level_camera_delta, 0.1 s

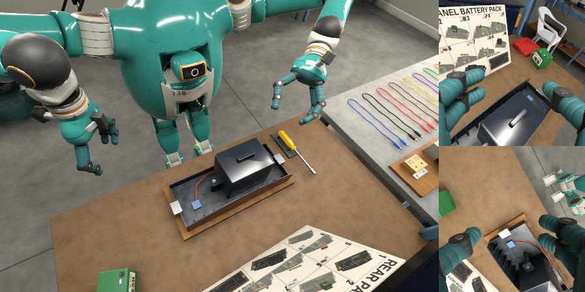R -235 434 260, 0 100 0, 4 0 100, 63, tips 0 -43 146, 12 37 147, -12 37 147. L 200 385 364, -40 42 -82, -91 -24 32, 63, tips 0 43 146, 12 -37 147, -12 -37 147. Base. Camera 742, 5 83 55, 100 -6 0

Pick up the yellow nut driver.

R500500500500500500487t500508499i500491499m500491499 L502509501477500500486t500492499i500510499m500510499 B500500500
